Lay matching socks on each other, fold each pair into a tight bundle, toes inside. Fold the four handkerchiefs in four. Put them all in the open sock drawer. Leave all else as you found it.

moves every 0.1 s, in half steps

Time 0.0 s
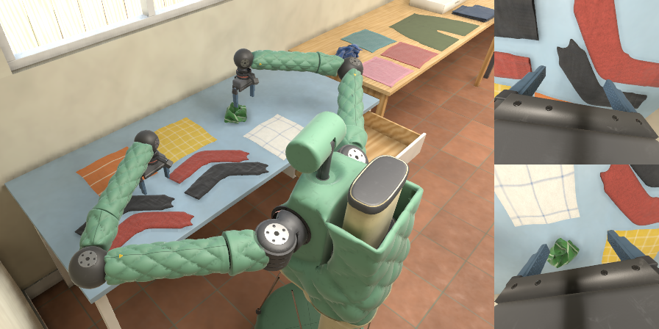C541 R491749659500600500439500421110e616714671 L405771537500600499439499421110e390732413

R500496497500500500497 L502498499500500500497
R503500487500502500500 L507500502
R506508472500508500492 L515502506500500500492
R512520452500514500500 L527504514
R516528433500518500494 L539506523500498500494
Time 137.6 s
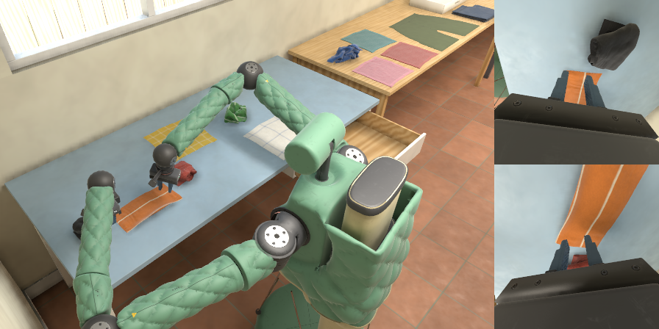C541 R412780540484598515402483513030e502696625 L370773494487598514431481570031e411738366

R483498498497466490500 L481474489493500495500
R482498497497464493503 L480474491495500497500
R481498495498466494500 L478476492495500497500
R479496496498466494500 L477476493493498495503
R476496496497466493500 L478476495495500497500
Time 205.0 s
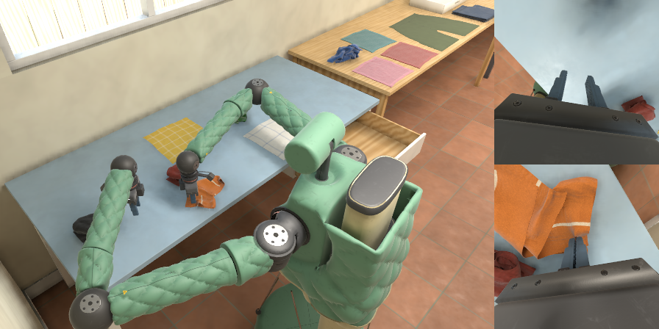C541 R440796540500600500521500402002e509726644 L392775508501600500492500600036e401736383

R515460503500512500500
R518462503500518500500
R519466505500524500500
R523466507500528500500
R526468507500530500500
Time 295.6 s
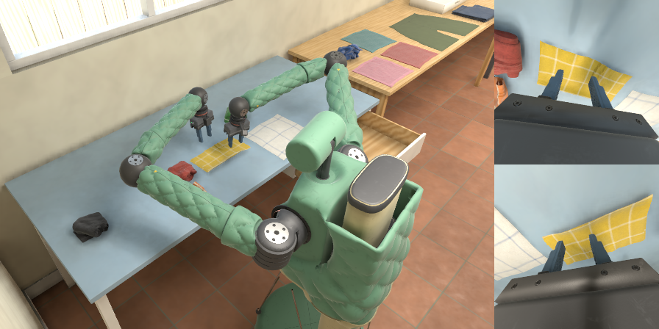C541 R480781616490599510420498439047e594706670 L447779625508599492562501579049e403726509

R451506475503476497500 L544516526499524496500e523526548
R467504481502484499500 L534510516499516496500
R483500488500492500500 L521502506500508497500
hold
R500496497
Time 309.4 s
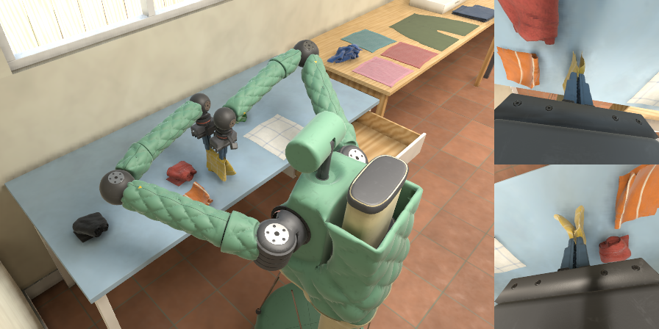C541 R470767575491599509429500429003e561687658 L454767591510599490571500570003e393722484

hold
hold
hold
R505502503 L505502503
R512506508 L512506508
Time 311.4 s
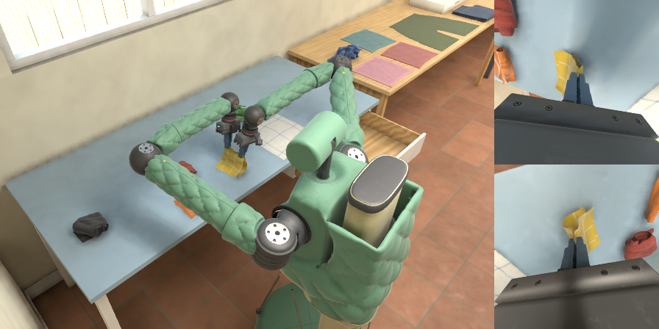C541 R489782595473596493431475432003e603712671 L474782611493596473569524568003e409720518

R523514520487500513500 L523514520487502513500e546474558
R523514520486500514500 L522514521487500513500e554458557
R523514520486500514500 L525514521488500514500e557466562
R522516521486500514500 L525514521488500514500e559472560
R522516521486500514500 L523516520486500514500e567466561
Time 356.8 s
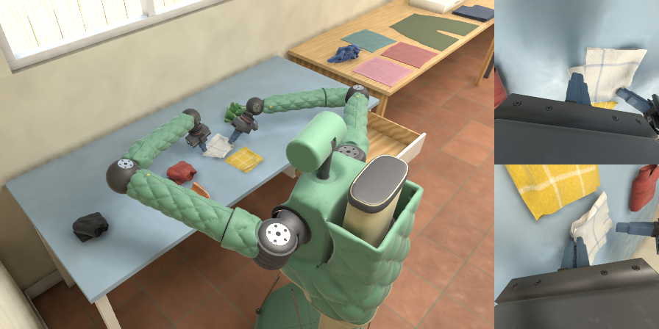C541 R474796638444574463447434448003e630751672 L444795621519597518569474568000e397718492

L503524497
L500510497
L500502497
hold
hold
hold
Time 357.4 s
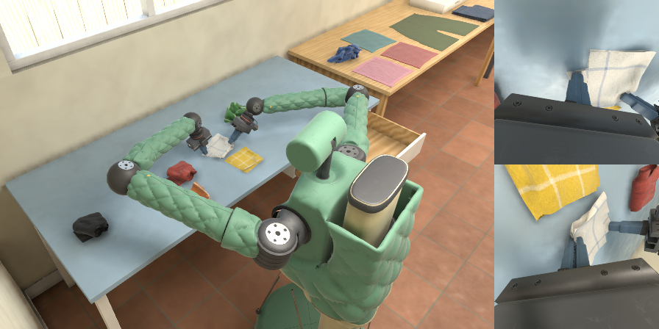C541 R474796638444574463447434448003e630751672 L445799621519597518569474568000e396720492

L500498497
L502500499
L502500499
L502500499
hold
L499500498
L498500501
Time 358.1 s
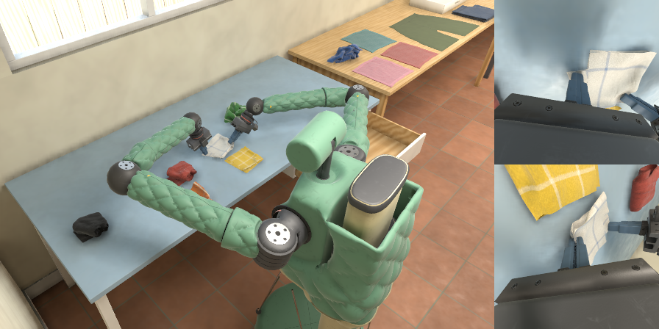C541 R474796638444574463447434448003e630751672 L445799621519597518569474568000e396720493

L495500504
L495500507
L493500508
L493500508
L493500508
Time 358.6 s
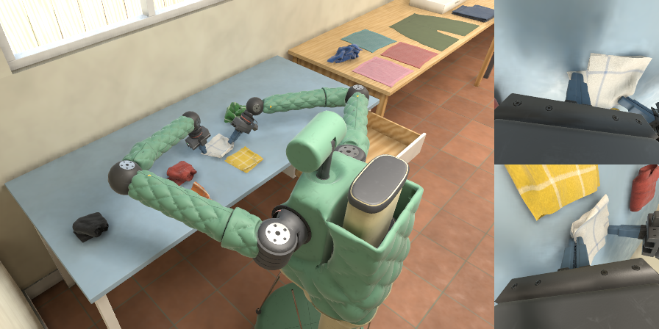C541 R474796638444574463447434448003e630751672 L443799623519597518569474568000e397721494

L493500508
L495500509
L495500509
L495500509
L495498509
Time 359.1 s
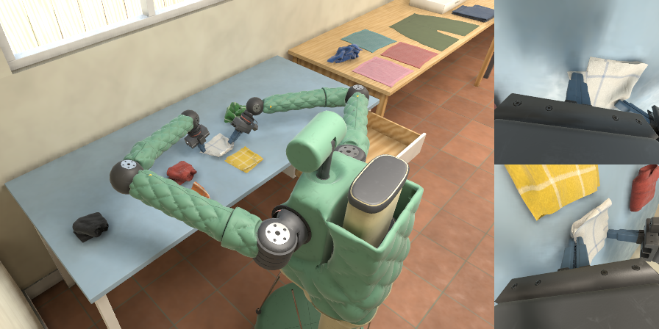C541 R474796638444574463447434448003e630751672 L442799626519597518569474568000e397722496

L495498509
L495498509
L495498509
L495498509
L495498509
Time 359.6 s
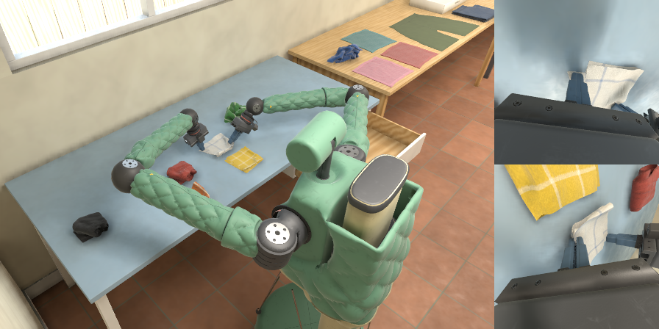C541 R474796638444574463447434448003e630751672 L440799629519597518569474568000e398723498

L495498509
L496498508
hold
L500498500
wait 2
L498488494
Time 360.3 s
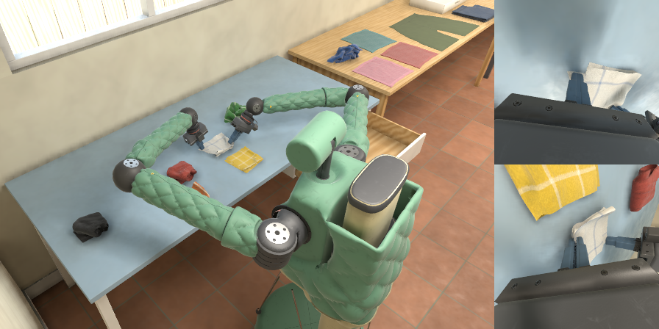C541 R474796638444574463447434448003e630751672 L440799631519597518569474568000e399724499

L494476489501500502500
L492460483
L492448478e500482490
L493442475e499478486
L495444471e499480486
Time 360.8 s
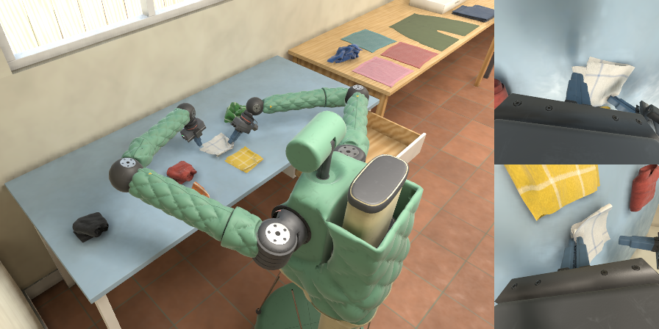C541 R474796637444574463447434448003e630751672 L438789627518597518569474568000e398718494

L496456475
L496468483
L500482490
hold
hold
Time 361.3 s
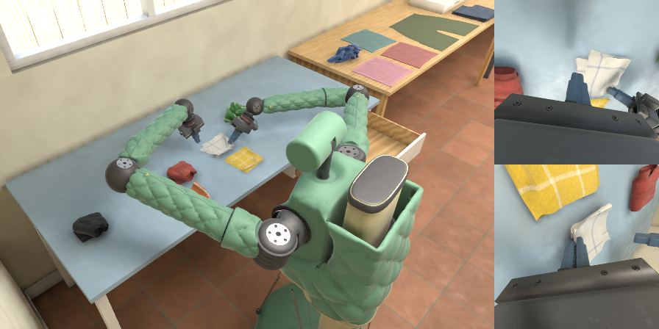C541 R474796638444574463447434448003e630751672 L437783624518597518569474568000e397715491

hold
R498492494500500500516
R495488491
R495490491
hold
hold
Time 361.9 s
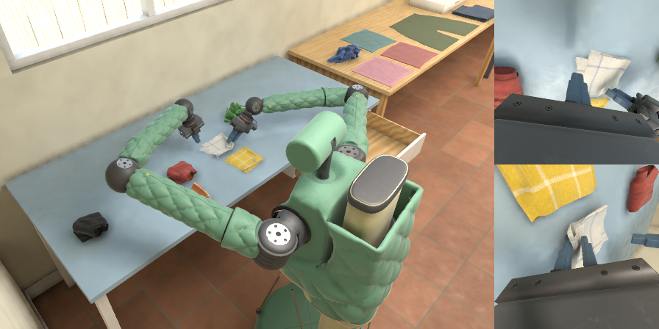C541 R473795637444574463447434448019e629751672 L437783624518597518569474568000e397715491

hold
R511484501 L492484486
R523470507 L483472473
R528460516501504494500e516484495 L472460456498500501500e493486469
R526460523500506487503 L464454442497500505510e494476461
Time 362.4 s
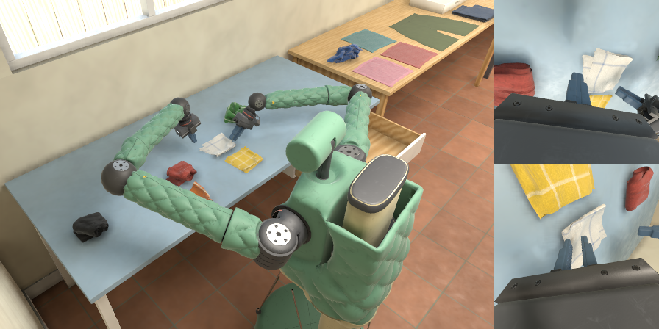C541 R477790639445575464444435449019e633749671 L433777618517597518569475568000e396713485

R517464527498510478500 L454450434492500509509e496472460
R509470531499514470504 L451452424488500510511e498470456
R504474533501516469500 L449452421488500510500e498472453
R502476532499514470500 L445454416489500512507e497474446
R505476535497514471500 L444456411489500512500e497478446
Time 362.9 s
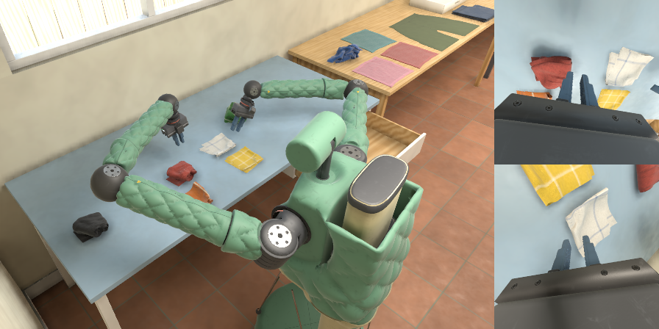C541 R479783648462586468424450458024e628744672 L419766598508599509571488570015e394704470

R502476534500514472504 L443458410489500512505e498480443
R503482536500514472500 L441470411489500512500e498486443
R503486536500516472500 L440476412489500512503e497492446
R503494539503522475500 L443486420e496502447
R502496537508528478503 L448492429495500504504e494510448
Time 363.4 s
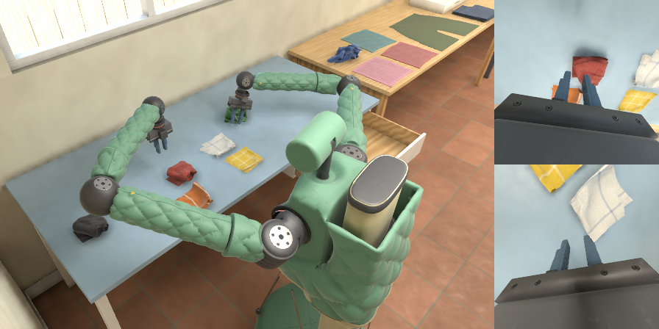C541 R480780658478594473409470471031e619739674 L404760577500600501571499570027e394699451

R502500534511530481500 L453498435e494516454
R503498536512532483500 L454496437498500501504e495516453
R503500536513534484500 L454496437e497514451
R503500536513532484503 L455496438500500500503e496518454
R505500537513532482500 L454498437e497520451
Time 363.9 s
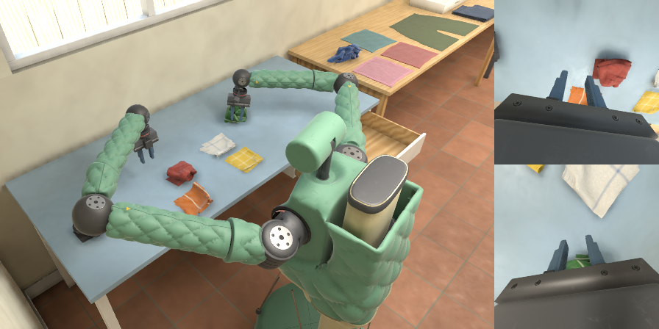C541 R481781668487598487401487497034e615735674 L392760561499600500571500570034e393702436

R505502537513534482500 L453500435500500500504e498520453
R505504537513532484500 L454498437e500516456
R505502537512532486500 L457496440
R504502530510526487500 L465496451
R502500522507518489503 L474498464
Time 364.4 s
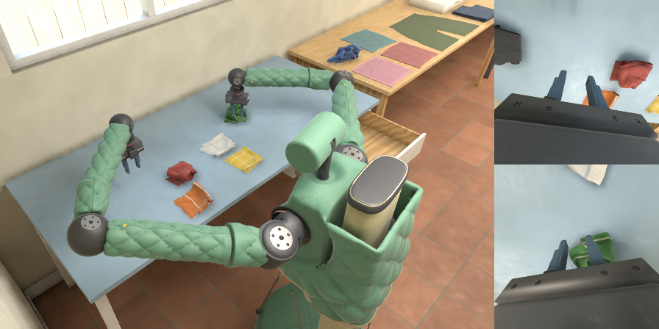C541 R482782677498600498402499521034e610733675 L382760548500600500571500570038e394706421

R502498512505510493500 L486498480
L495498491500500500503
hold
hold
hold
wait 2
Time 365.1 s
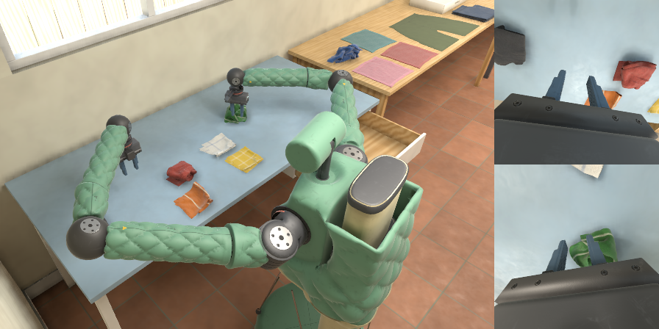C541 R482782678501600500403501525037e608732675 L380760546500600500571500570041e394707419

R497504503
R491512508
R486522514
R481528518
R484534518
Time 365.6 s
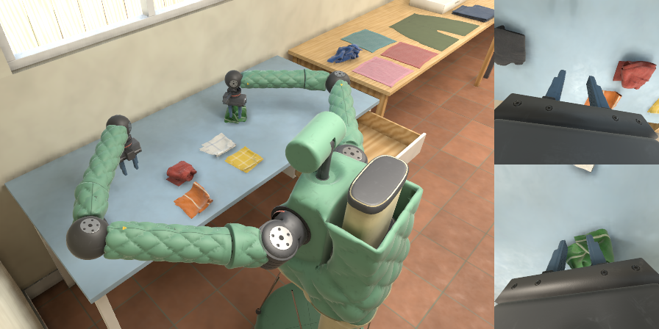C541 R479788682501600500403501525037e605734675 L380760546500600500571500570041e394707419

R488538514
R497540513
R502538509e488512502
R503532503
R500522500
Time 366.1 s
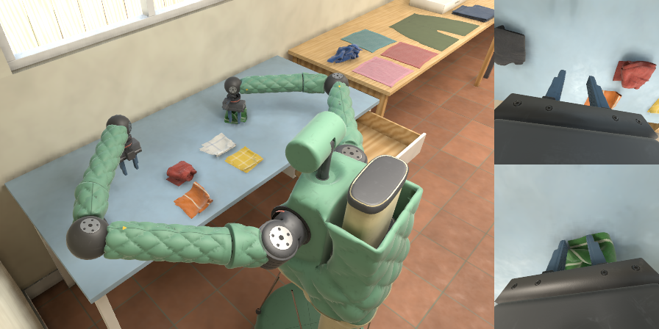C541 R478798684501600500403501525037e604737676 L380760546500600500571500570041e394707419

R500512497
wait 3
R502500499
R502502499
R502504499
hold
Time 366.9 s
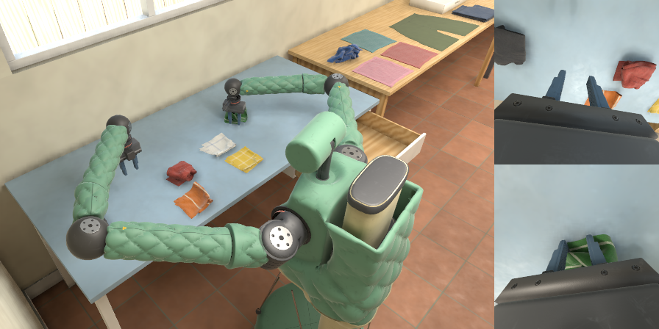C541 R478800684501600500403501525037e604738676 L380760546500600500571500570041e394707419

hold
hold
hold
R502504499499500498494
hold
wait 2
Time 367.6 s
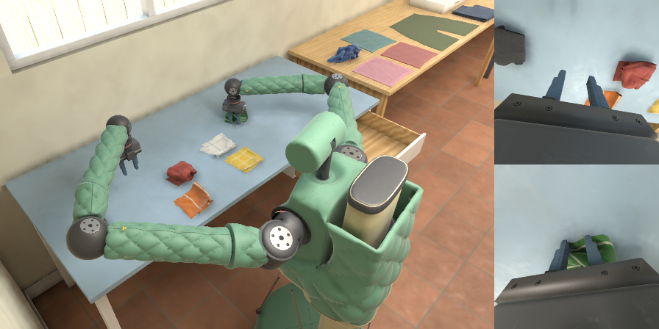C541 R478800685501600500403501525031e604738676 L380760546500600500571500570041e394707419

R503504497500500500495
hold
R503502497499500498495
hold
R502504499499500498495
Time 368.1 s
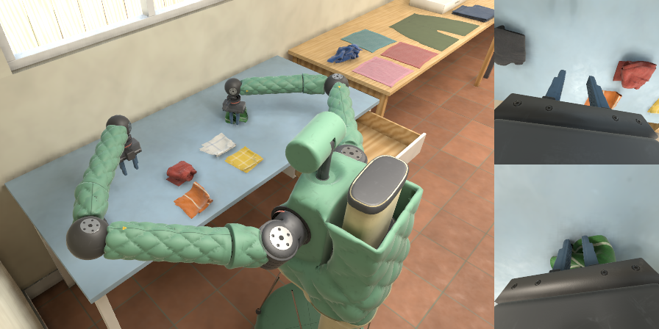C541 R478800684500600500403500525016e604738676 L380760546500600500571500570041e394707419

hold
R503504497502500499495
hold
R503502497499500498494
R502504499499500498494
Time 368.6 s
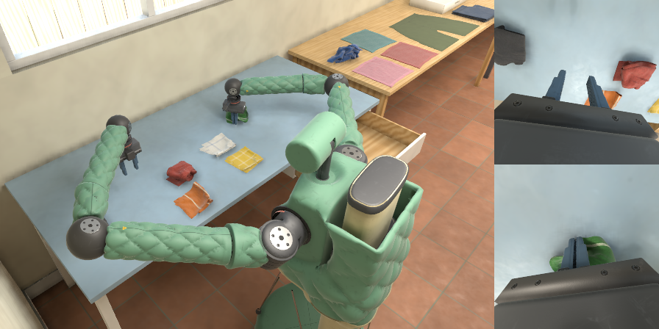C541 R478800684501600500403501525002e604738676 L380760546500600500571500570041e394707419

hold
hold
R502502499
hold
hold
R502504499
hold
hold
R500502497
hold
hold
R502504499
hold
hold
R502502499
hold
hold
R502504499
hold
hold
R502502499
hold
hold
R502504499
hold
hold
R502502499
hold
hold
R502504499
hold
hold
R502502499
hold
hold
R502504499
hold
hold
R502502499
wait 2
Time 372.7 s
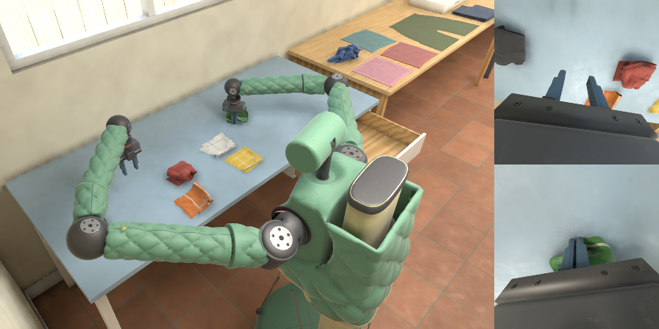C541 R478800684501600500403501525002e604738676 L380760546500600500571500570041e394707419

R502504499
hold
hold
R502502499
hold
hold
R502504499
hold
R502502499
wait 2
R501482502
R499458506
R497426513500498503500
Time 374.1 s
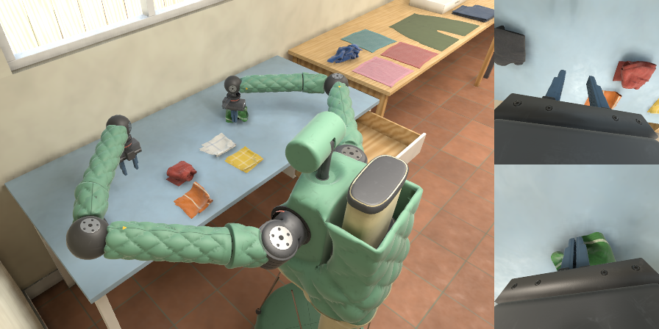C541 R478795686501600500403501525002e604737676 L380760546500600500571500570041e394707419

R495404519500496503500
R496396527501490502500e478466498
R494398528500486500500
R491396530500484500500
R491398530500484500500
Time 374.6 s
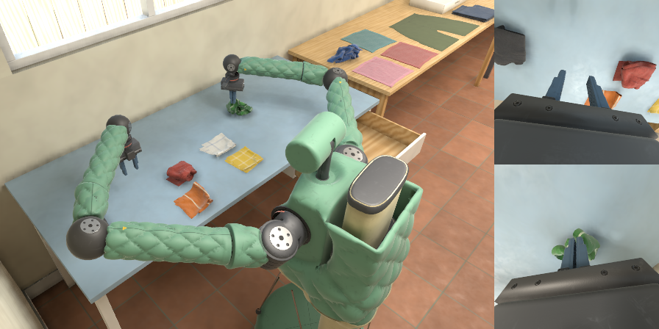C541 R476769693500600499401500515002e602729675 L380760546500600500571500570041e394707419

R490396529502486499500
R487396526502486499500e457462494
R483396517500484500500e448458493
R479398509500482500500e447460491
R471396503502480499500e437460489
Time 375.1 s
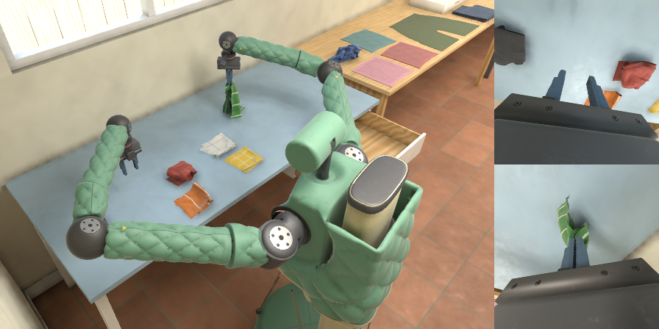C541 R472744699500600499400500500002e594719674 L380760546500600500571500570041e394707419

R468398498502480499500e435458486
R464402490500480500500
R460400486501480502500e431444478
R457404478501480502500e431430471
R456406471500480500500e436418462
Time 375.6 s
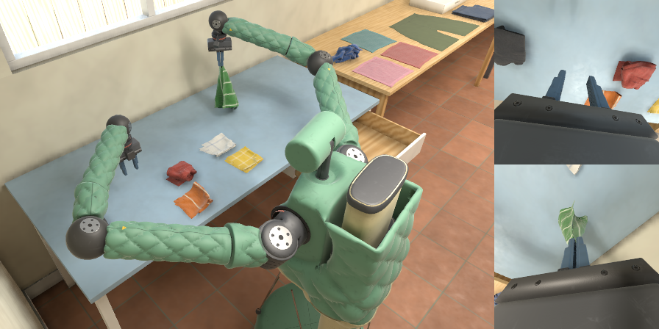C541 R462721697500600499401500484002e581705669 L380760546500600500571500570041e394707419

R454412462500476500500e430426461
R451418452503474500500e432428457
R448432439503476500500e433444462
R447444427500478500500e431462466
R444456424500480500500e428474468
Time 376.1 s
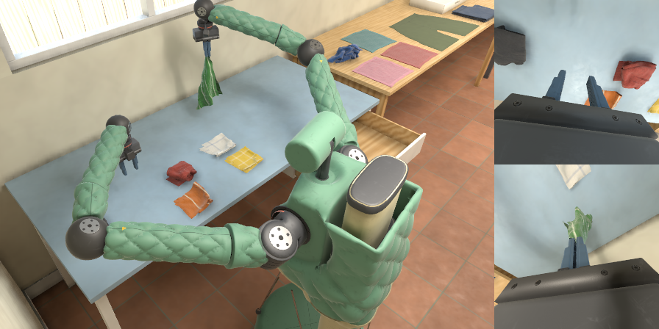C541 R449703684500600500407500464002e568687659 L380760546500600500571500570041e394707419

R443464423500480500500e432462460
R441468417500480500500e432462457
R443472417501482502500e429474462
R441480417501482502500e426490465
R439486418498482501500e421496466
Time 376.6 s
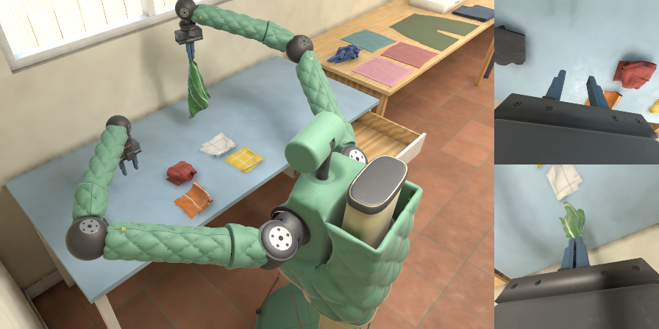C541 R431695661500600501415500447002e554678650 L380760546500600500571500570041e394707419

R440494420498482501500e422500467
R440496420500484500500e423502465
R441496417500486500500e420502462
R439496415498486501500e421502459
R441498417498486501500
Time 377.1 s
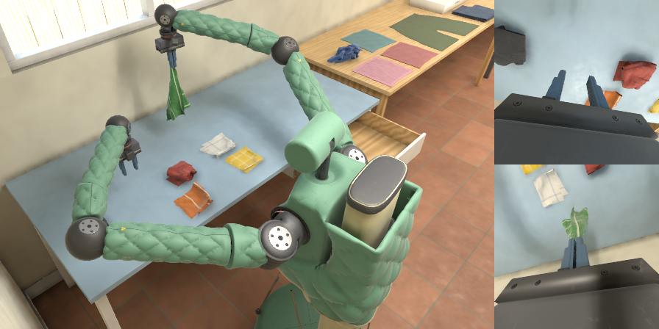C541 R415695640500600500423500436002e538676642 L380760546500600500571500570041e394707419

R446498423500486500500
R453498435500488500500
R467498452501490502500
R486498476
hold
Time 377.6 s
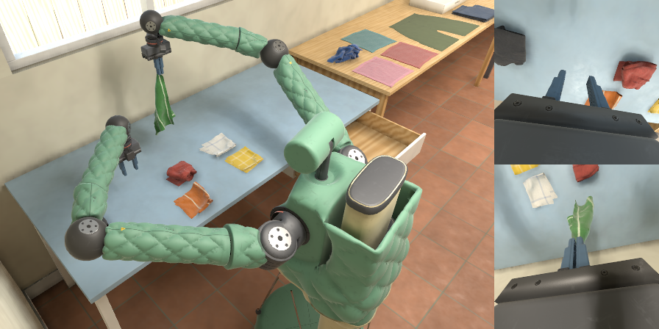C541 R405695627500600500429500430002e527676634 L380760546500600500571500570041e394707419

R506496501498500501500
R504496502
hold
hold
hold
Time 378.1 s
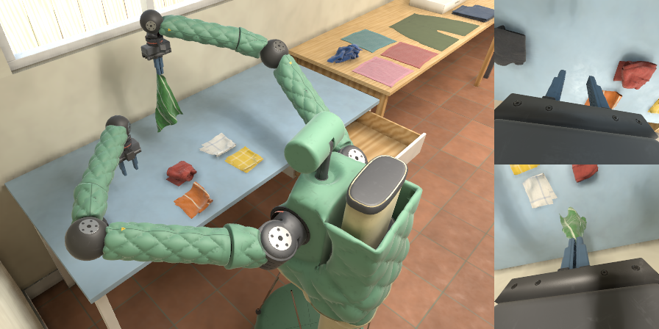C541 R405695627500600500429500430002e527676634 L380760546500600500571500570041e394707419

hold
hold
hold
hold
hold
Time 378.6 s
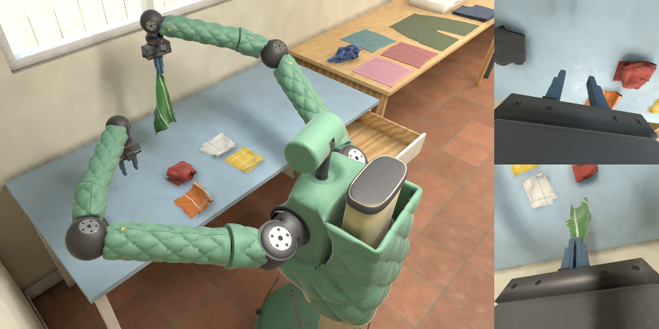C541 R405695627500600500429500430002e527676634 L380760546500600500571500570041e394707419

hold
hold
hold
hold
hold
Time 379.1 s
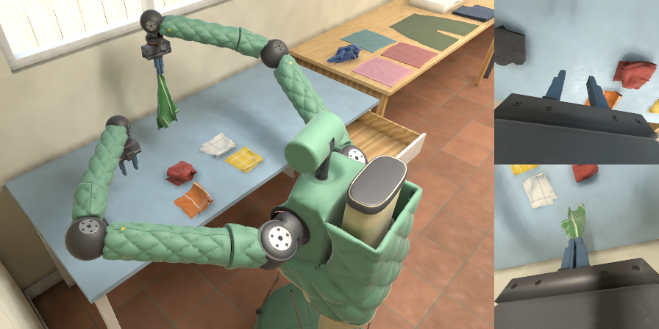C541 R405695627500600500429500430002e527676634 L380760546500600500571500570041e394707419

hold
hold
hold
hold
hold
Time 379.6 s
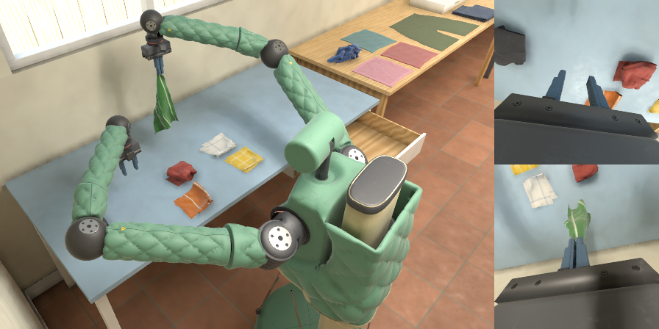C541 R405695627500600500429500430002e527676634 L380760546500600500571500570041e394707419

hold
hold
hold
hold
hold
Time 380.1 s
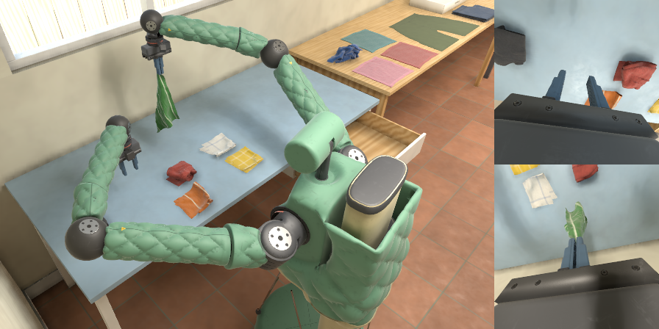C541 R405695627500600500429500430002e527676634 L380760546500600500571500570041e394707419

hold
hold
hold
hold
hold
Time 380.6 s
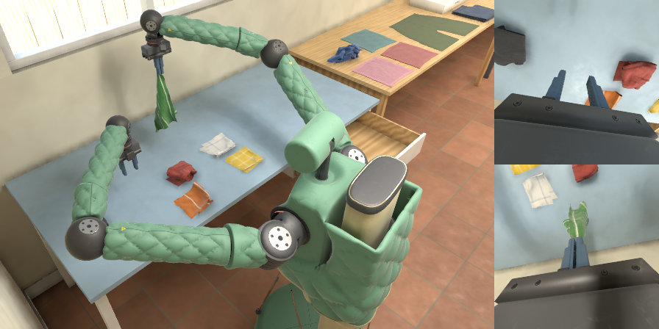C541 R405695627500600500429500430002e527676634 L380760546500600500571500570041e394707419

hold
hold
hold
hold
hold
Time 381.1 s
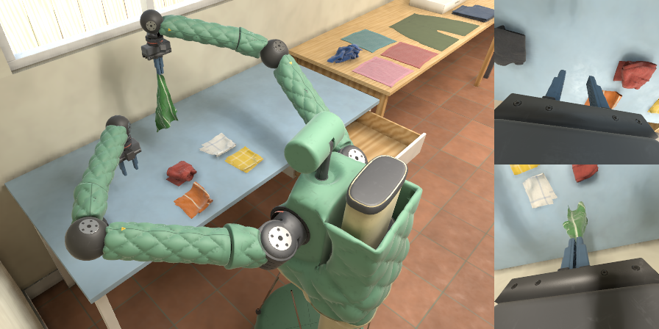C541 R405695627500600500429500430002e527676634 L380760546500600500571500570041e394707419

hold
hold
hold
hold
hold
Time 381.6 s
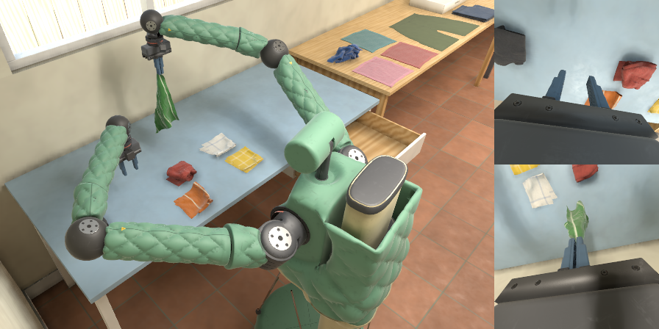C541 R405695627500600500429500430002e527676634 L380760546500600500571500570041e394707419

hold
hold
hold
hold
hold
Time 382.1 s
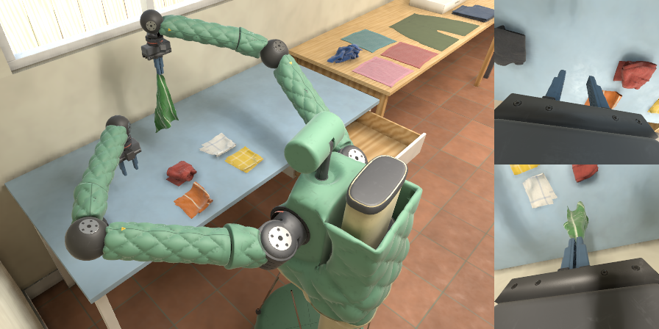C541 R405695627500600500429500430002e527676634 L380760546500600500571500570041e394707419

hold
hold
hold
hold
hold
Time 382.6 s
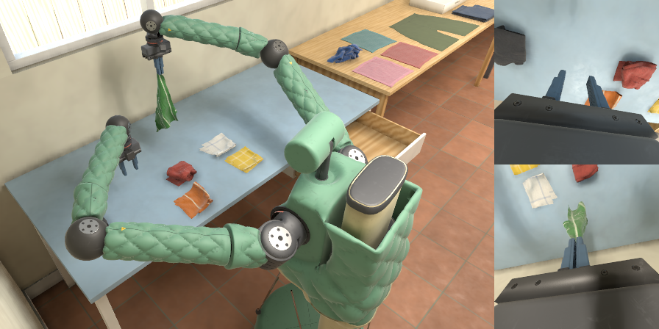C541 R405695627500600500429500430002e527676634 L380760546500600500571500570041e394707419

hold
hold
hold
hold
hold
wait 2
